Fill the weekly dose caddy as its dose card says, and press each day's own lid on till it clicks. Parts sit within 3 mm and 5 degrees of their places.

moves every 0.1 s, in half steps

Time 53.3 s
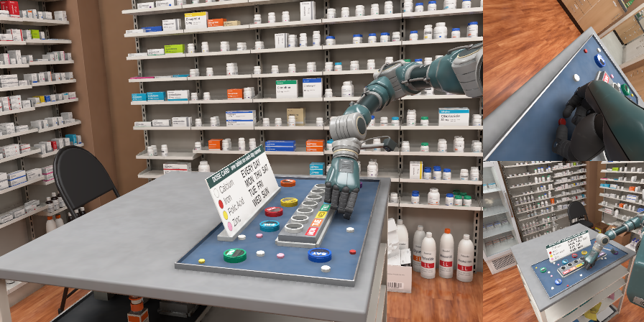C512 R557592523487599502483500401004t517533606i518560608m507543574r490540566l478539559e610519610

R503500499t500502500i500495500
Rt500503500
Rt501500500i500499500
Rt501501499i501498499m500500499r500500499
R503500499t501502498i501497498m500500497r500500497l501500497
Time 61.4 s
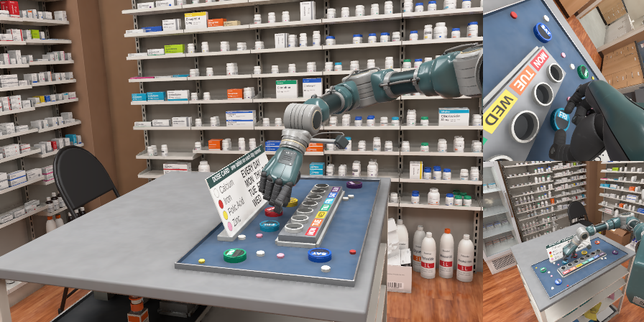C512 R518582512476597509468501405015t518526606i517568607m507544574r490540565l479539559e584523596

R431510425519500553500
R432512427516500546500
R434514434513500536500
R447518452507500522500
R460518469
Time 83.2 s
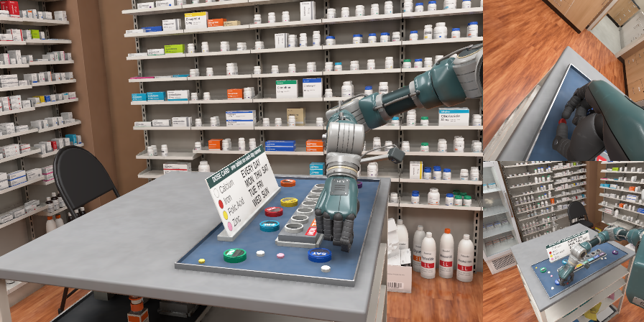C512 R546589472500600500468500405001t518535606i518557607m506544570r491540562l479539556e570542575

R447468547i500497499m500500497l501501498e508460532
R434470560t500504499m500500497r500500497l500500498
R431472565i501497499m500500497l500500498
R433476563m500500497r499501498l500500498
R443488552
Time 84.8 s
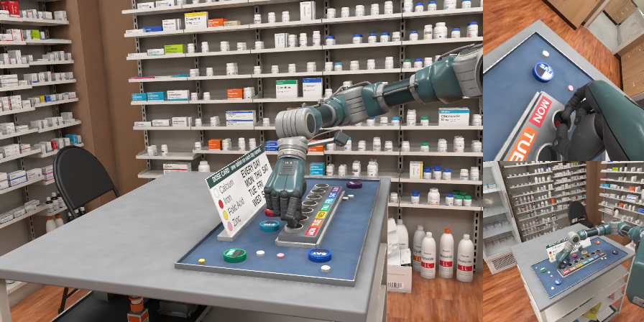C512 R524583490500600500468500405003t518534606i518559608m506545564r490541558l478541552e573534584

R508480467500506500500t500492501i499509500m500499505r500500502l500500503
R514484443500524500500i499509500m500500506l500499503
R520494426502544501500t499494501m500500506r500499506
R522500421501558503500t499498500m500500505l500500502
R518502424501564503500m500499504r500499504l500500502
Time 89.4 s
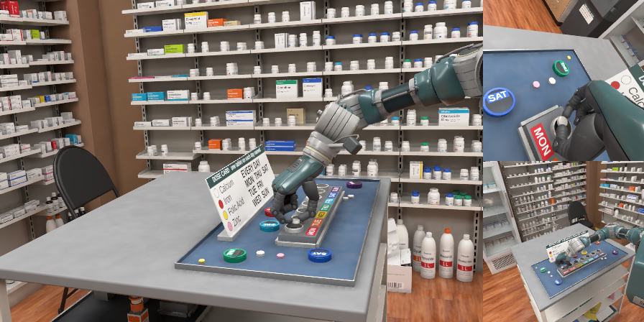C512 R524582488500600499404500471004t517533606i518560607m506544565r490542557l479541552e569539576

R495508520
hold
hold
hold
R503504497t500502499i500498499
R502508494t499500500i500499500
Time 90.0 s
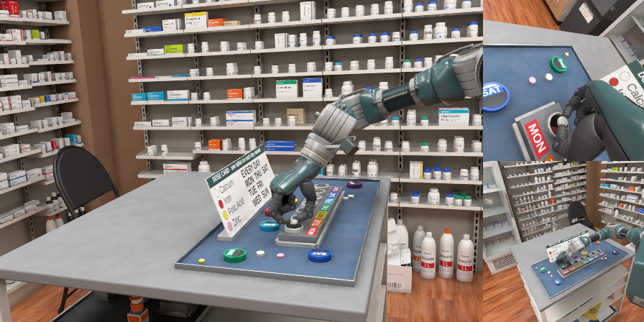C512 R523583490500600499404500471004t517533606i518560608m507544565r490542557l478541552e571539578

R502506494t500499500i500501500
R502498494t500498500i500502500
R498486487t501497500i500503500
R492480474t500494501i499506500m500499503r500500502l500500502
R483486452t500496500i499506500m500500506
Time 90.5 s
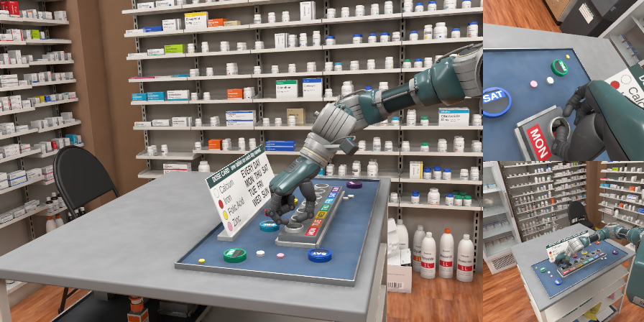C512 R523582487500600499404500471009t517530607i518563608m507544565r490542558l478541553e569539575

R475496434m500500506r500498506l501498503
R472508424500498500500m500500506l501498503
R472514429r500499504l500500503e468506436
R479520444m500500503r500500502l500500503
R487522464r500500502
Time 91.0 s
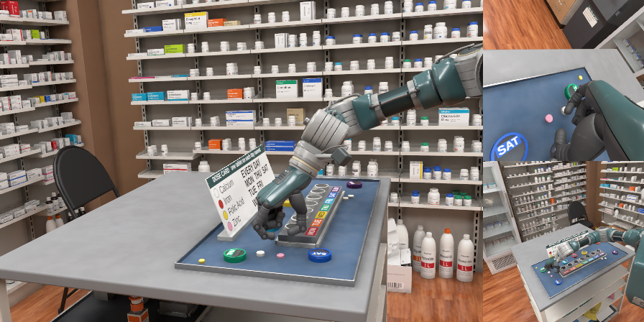C512 R516583472501600500405500470013t517527606i517567608m507543573r490540564l478540557e561541559

R497518484r500500502
hold
R503498499l500499501
hold
hold
hold
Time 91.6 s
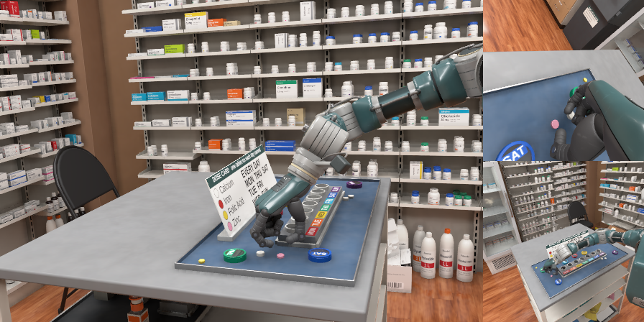C512 R515586469500600499404500470013t517527606i517567608m507544574r490540566l478539560e561542558

R501498498
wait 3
R503514497502498501500
R503530497
R503536497
R503528497
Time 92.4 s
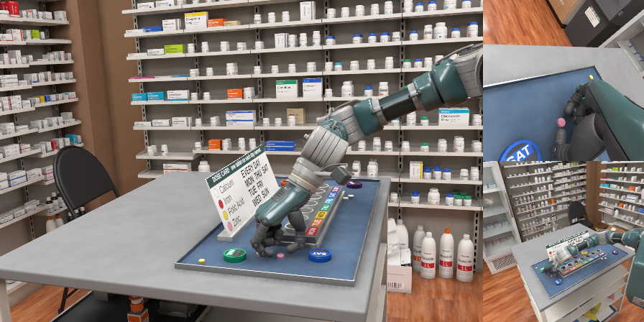C512 R515591468500600500405500470013t517527606i517567608m507544574r490540566l478539560e561544557

R503514497
hold
Ri500500501
hold
Rt500503500i500498501
R503502499t500505500i500496501
hold
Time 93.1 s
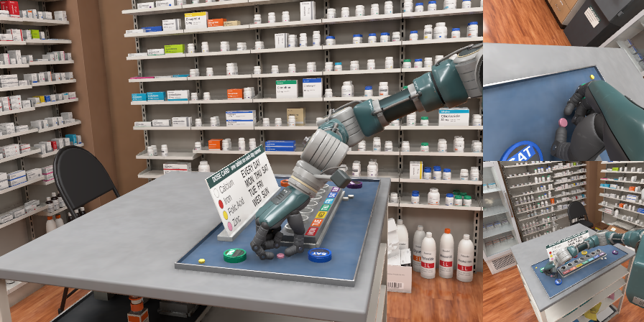C512 R515592468500600500405499470010t517529606i517566608m507544574r490540566l478539560e562545557

R504502499i500495500
Ri500495500
Rt500501500i500495500
Rt500502500i500495500
Rt500503500i500495500
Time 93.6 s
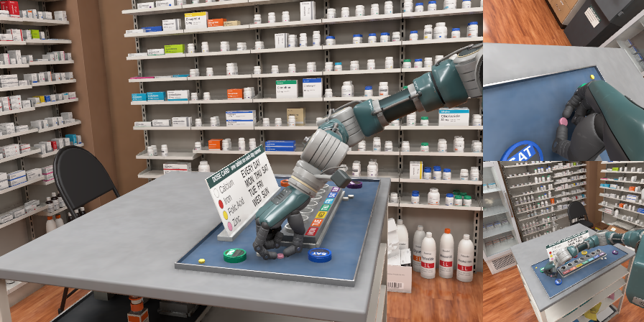C512 R515592468500600500405500470003t517534607i518559608m507544574r490540566l478539560e562545557

Rt500503500i500495500
Rt500500499i500499499
Rt501502498i501497498m500500497r500500498l501501498
R504500501r500500497
R502488507t501503499i501496499m500500497l501501497
R498476516t500503499m500500497r500500497
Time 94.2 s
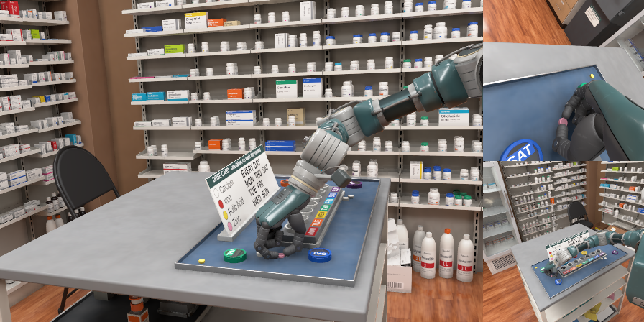C512 R515591469500600500405500470002t518534606i519558607m507544571r490540564l479540557e562545558

R496464537m500500497r500500497l500500498
R497458556m500500497l500500498e512470551
R502458577500502500500t500502499i500498499m500500497r500501497l500500498e522466569
R513462589r500501498l500501498
R523468597m500501500r500501499l500500499
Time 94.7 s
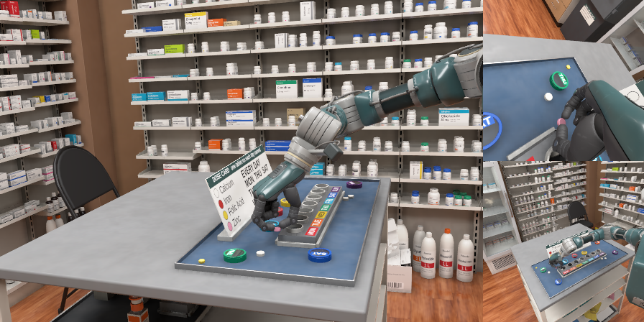C512 R515582485500600500404500470002t518534606i519558608m507544567r490541560l479540554e566538572

R531476598m500500501
R543488596500502500500
R551494590
R557504579
R555508566
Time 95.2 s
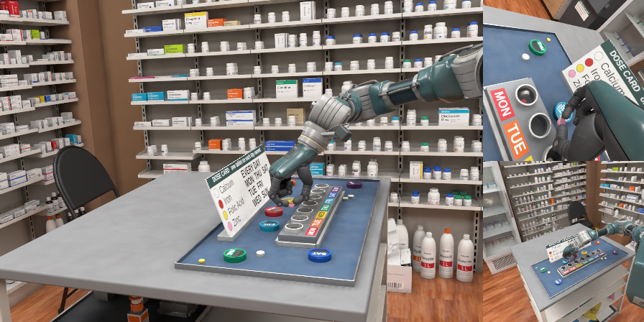C512 R525579509499600499404499471002t518534606i519558608m507544568r490541559l478540554e583533593

R549518547
R537520528e539484528
R521514512
hold
R501500498
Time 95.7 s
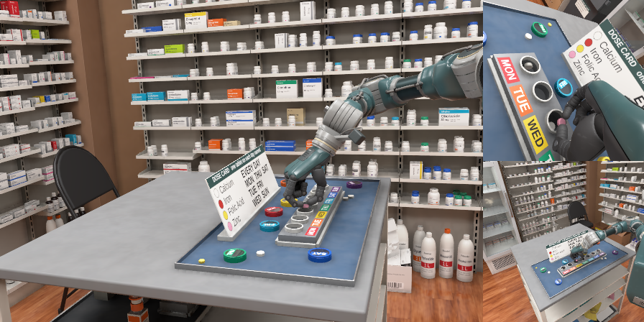C512 R533582517499600500404499471002t518534606i519558608m507544568r490541559l478540554e592530600

hold
hold
hold
R503504499t500501500i500499500
R503508499t500501500i500499500
Rt500499500i500501500
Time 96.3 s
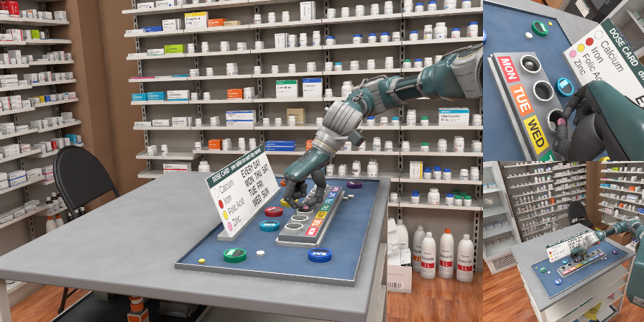C512 R532583517500600500404500471002t518534606i518558608m507544568r490541559l478540554e592530600

R502496494t500498500i500502500
R492486480t500497500i500503500
R482480462500506500500t500492500i499509500m500500503r500500502l500500502
R464484439500524500500t500494500m500500505r500499505l500500503
R452492419502544501500m500500505l500500503
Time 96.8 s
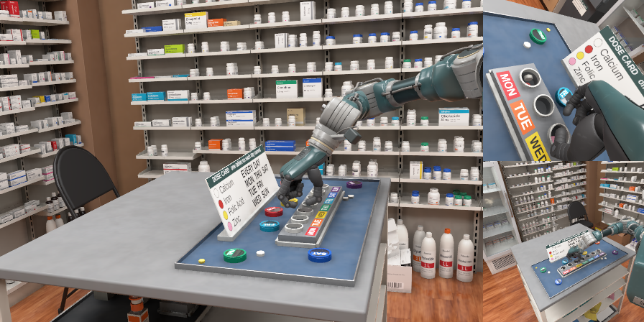C512 R529581510500600499402500478013t517527606i518566608m507544570r490541562l478540556e584533594

R449500410502560501500r500499503
R451502411502568501500m500500502r500500502l500500502
R451504415501572503500e418530361
R453504416501572503500e430522355
R452508413501566503500r500500501l501500501e446516354
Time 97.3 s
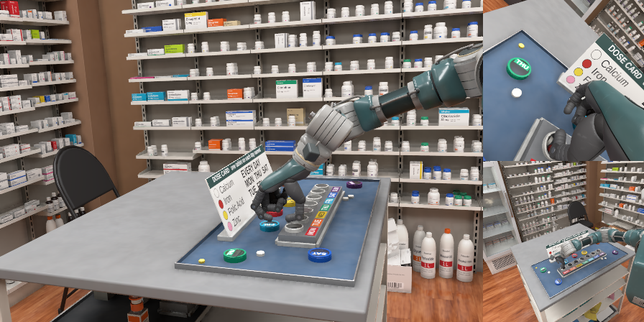C512 R517581490500600500405500530014t518526606i518568608m507544574r490540565l478540558e561543559

R452512413502556501500
R459516428502534501500
R473518450l500499501
R487514476499502502500
hold
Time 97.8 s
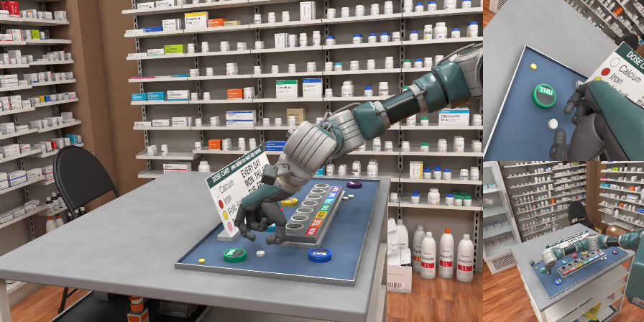C512 R506586472501600500420500560014t518526606i518568608m507544574r490540566l479539560e556545535

hold
hold
R501514498
R501530498
R503536499
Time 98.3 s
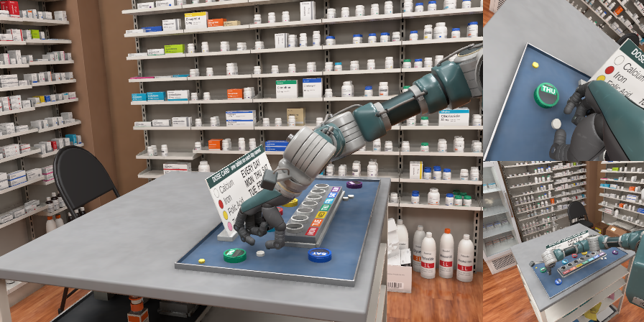C512 R506589472500600500420500560014t518526606i518568608m507544574r490540566l478539560e557546535

R503528499
R503514499
hold
Ri499501500
R503504497500500500500
Rt500503500i500498501
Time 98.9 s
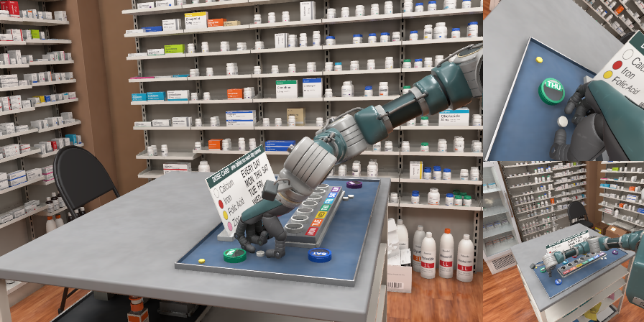C512 R506592472500600500420500560014t517526606i517568607m507544574r490540566l478539560e558548535

R503502497t500505500i500496501
R503500499
Ri501495500
Ri501495500
Rt500501500i501495500
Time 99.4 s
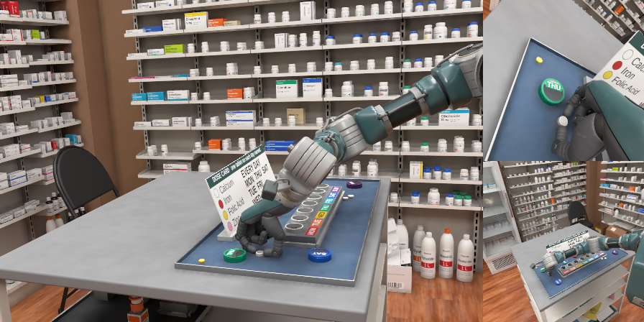C512 R506592472500600500420500560006t517532606i518562607m507544574r490540566l478539560e558548535

Rt500502500i500495500
Rt500503500i500495500
Rt500499500i500499500
Rt501501498i501498498m500500498r500500498l501501498
Rt501502498i501497498m500500497r500500497
R503498499t500504499m500500497l501500497
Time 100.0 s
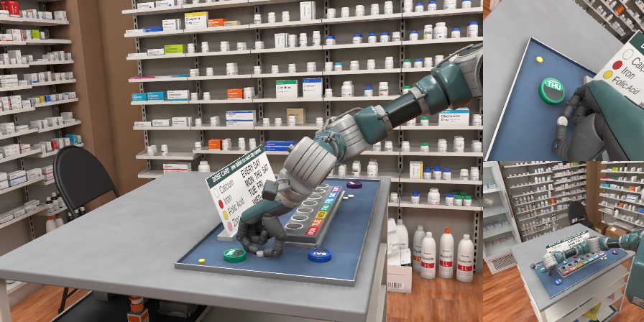C512 R506592472500600500420500560004t518532605i519559607m507544572r490540565l479540558e558548535

R500490506m500500497r500500497l500500497
R498480516i500496499m500500497r500500497
R502472537500496500500i500497499m500500497r500500497l500500498e499484540
R509470554500492500500t500502499i500498500m500500497l500501498e502482560
R522470571500488500500i500498500r500501499e512486585
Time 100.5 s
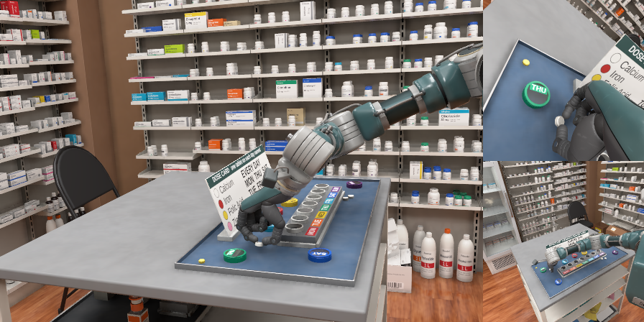C512 R506587479500600500418500557003t517533606i518558607m507544568r490540560l479540555e558545543

R537472577500482500500m499500500e523488597
R554474576500480500500t500502499m500500501
R566478570500480500500
R571484557501482498500
R568492543501486498500
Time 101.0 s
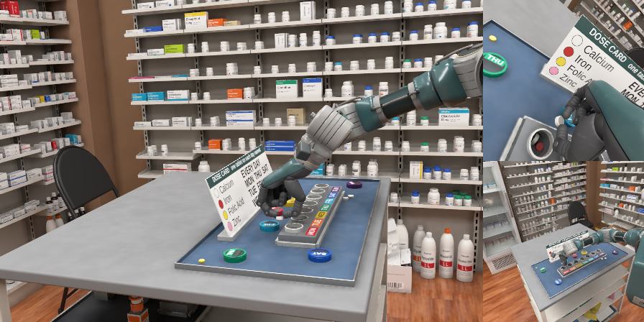C512 R519582498499600499410500543003t517534606i518559608m507544568r490541560l479541554e566543568

R556502526t501503499i501496498l500500501
R541508515
R523508506t500502499i500497498
hold
hold
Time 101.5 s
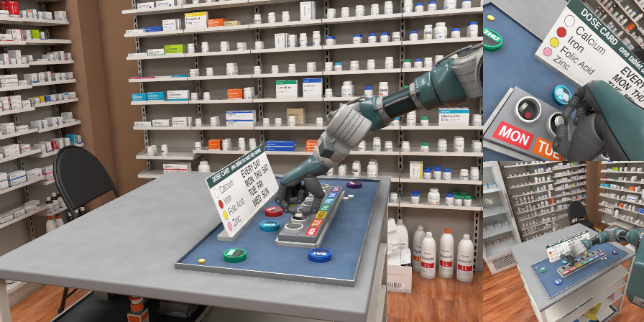C512 R528583503500600500409500540003t518533606i518558608m507544568r490541560l478541555e570544574

hold
R503504497t500501499i500498499
R503508499t501500500i500499500e501496504
R503506499t500499500i500501500
R501496498t500498500i500502500
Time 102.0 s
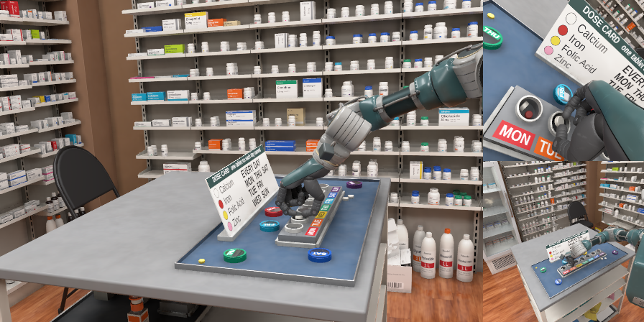C512 R528584503500600500409500541003t518533606i518559608m507544568r490541560l478541555e570544574

R491484488t500497500i500504500
R476476479t500495500i499507500m500500503r500500502l500500502
R451476464m500500505r500500503
R433482451r499501503
R421486442495504502500m499500503r500500502l500500502
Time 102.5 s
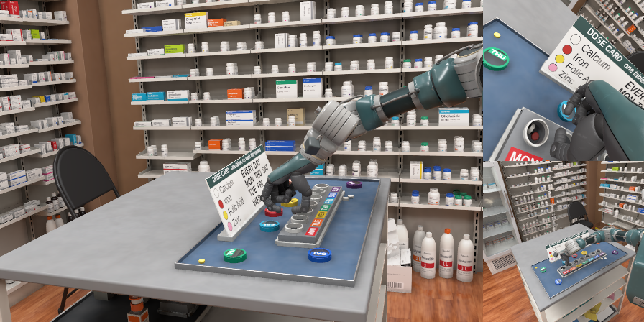C512 R519579496500600500409500541012t518528606i517566608m507544572r490541563l478541557e565542566

R419494442489510507500m499500502r500500502e469496438
R418500444483520513500e475502438
R417506441477528517500m500500501r500500502l500499501e480510436
R418510439474534520500r500499501e485518433
R419516442473534522500r500499501l501499501e489520430
